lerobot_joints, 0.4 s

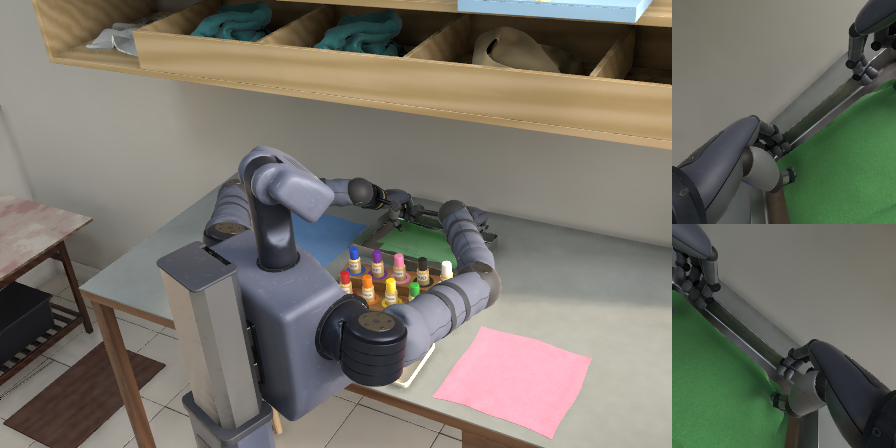R joints 78 -5 -84 50 42 -46 46, 718 135 27, 23 11 -97, 89 38 25, 25, tips 15 26 125, 23 67 125, 6 65 125, -10 41 65, -22 39 59. L joints 74 57 -83 94 37 -50 61, 670 319 26, 26 1 -97, -96 -10 -26, 24, tips 15 -27 124, 21 -66 125, 4 -66 125, -13 -66 122, -28 -68 109. Torso joints 573. Base. Camera -564 -994 1128, 52 68 -52, 76 -65 -10
{"right_j1.pos": 77.7, "right_j2.pos": -4.5, "right_j3.pos": -83.8, "right_j4.pos": 50.2, "right_j5.pos": 41.8, "right_j6.pos": -45.7, "right_j7.pos": 46.4, "right_grip.pos": 26, "right_thumb_x.pos": 14.7, "right_thumb_y.pos": 25.7, "right_thumb_z.pos": 124.6, "right_index_x.pos": 23.4, "right_index_y.pos": 66.7, "right_index_z.pos": 125.2, "right_middle_x.pos": 6.2, "right_middle_y.pos": 65.4, "right_middle_z.pos": 125.1, "right_ring_x.pos": -9.7, "right_ring_y.pos": 41.1, "right_ring_z.pos": 65.0, "right_little_x.pos": -21.5, "right_little_y.pos": 38.8, "right_little_z.pos": 59.4, "left_j1.pos": 73.8, "left_j2.pos": 56.8, "left_j3.pos": -82.7, "left_j4.pos": 93.7, "left_j5.pos": 37.5, "left_j6.pos": -49.7, "left_j7.pos": 61.4, "left_grip.pos": 25, "left_thumb_x.pos": 14.8, "left_thumb_y.pos": -27.2, "left_thumb_z.pos": 124.3, "left_index_x.pos": 21.2, "left_index_y.pos": -66.3, "left_index_z.pos": 125.2, "left_middle_x.pos": 4.0, "left_middle_y.pos": -66.1, "left_middle_z.pos": 125.1, "left_ring_x.pos": -12.9, "left_ring_y.pos": -66.5, "left_ring_z.pos": 121.8, "left_little_x.pos": -27.7, "left_little_y.pos": -68.4, "left_little_z.pos": 109.4, "t1.pos": 573.5, "forward.pos": 0.0, "left.pos": 0.0, "turn_left.pos": 0.0}

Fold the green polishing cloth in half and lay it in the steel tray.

{"right_j1.pos": 77.9, "right_j2.pos": -4.6, "right_j3.pos": -83.6, "right_j4.pos": 50.0, "right_j5.pos": 42.1, "right_j6.pos": -45.8, "right_j7.pos": 46.1, "right_grip.pos": 29, "right_thumb_x.pos": 14.7, "right_thumb_y.pos": 24.7, "right_thumb_z.pos": 124.6, "right_index_x.pos": 23.3, "right_index_y.pos": 66.6, "right_index_z.pos": 125.2, "right_middle_x.pos": 6.2, "right_middle_y.pos": 68.4, "right_middle_z.pos": 126.1, "right_ring_x.pos": -9.8, "right_ring_y.pos": 40.2, "right_ring_z.pos": 65.5, "right_little_x.pos": -21.3, "right_little_y.pos": 39.1, "right_little_z.pos": 59.5, "left_j1.pos": 74.0, "left_j2.pos": 56.9, "left_j3.pos": -82.5, "left_j4.pos": 93.9, "left_j5.pos": 37.9, "left_j6.pos": -50.0, "left_j7.pos": 61.0, "left_grip.pos": 26, "left_thumb_x.pos": 15.8, "left_thumb_y.pos": -26.2, "left_thumb_z.pos": 124.3, "left_index_x.pos": 21.2, "left_index_y.pos": -66.3, "left_index_z.pos": 125.2, "left_middle_x.pos": 3.9, "left_middle_y.pos": -66.8, "left_middle_z.pos": 125.2, "left_ring_x.pos": -13.0, "left_ring_y.pos": -66.7, "left_ring_z.pos": 121.8, "left_little_x.pos": -27.6, "left_little_y.pos": -68.5, "left_little_z.pos": 109.3, "t1.pos": 573.4, "forward.pos": 0.0, "left.pos": 0.0, "turn_left.pos": 0.0}
